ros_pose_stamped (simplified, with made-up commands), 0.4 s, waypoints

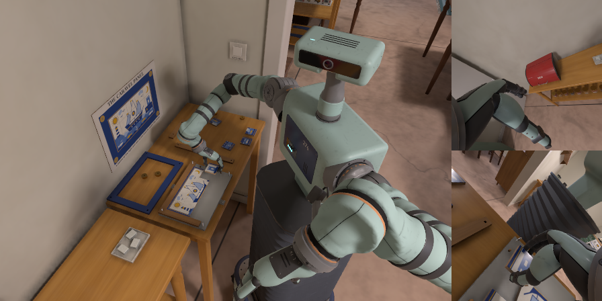R 261 -326 64, -1 0 -100, -77 64 1, 45, tips 13 9 104, 18 66 105, 3 66 105. L 379 414 575, 0 0 -100, -100 0 0, 81, tips 13 10 103, 18 -89 104, 3 -90 105. Base. Camera 511 601 1092, -23 -68 -70, -95 31 0
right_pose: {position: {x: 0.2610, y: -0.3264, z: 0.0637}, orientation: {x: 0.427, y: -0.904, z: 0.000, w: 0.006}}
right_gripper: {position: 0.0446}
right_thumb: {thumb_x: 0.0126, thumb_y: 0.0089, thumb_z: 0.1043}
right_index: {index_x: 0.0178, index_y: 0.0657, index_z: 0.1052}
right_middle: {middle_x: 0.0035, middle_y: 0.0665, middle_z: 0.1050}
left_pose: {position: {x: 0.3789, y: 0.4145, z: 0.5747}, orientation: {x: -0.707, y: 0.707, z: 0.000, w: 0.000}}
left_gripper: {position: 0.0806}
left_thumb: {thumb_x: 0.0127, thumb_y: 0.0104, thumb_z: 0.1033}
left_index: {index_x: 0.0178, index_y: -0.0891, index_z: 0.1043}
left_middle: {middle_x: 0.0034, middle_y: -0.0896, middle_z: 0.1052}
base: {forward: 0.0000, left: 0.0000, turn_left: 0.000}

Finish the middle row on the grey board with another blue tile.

right_pose: {position: {x: 0.2691, y: -0.3212, z: 0.0532}, orientation: {x: 0.426, y: -0.905, z: 0.001, w: 0.002}}
right_gripper: {position: 0.0301}
right_thumb: {thumb_x: 0.0138, thumb_y: 0.0303, thumb_z: 0.1006}
right_index: {index_x: 0.0169, index_y: 0.0517, index_z: 0.1032}
right_middle: {middle_x: 0.0035, middle_y: 0.0584, middle_z: 0.1032}
left_pose: {position: {x: 0.3783, y: 0.4142, z: 0.5748}, orientation: {x: -0.707, y: 0.707, z: 0.000, w: 0.000}}
base: {forward: -0.0003, left: 0.0007, turn_left: 0.001}
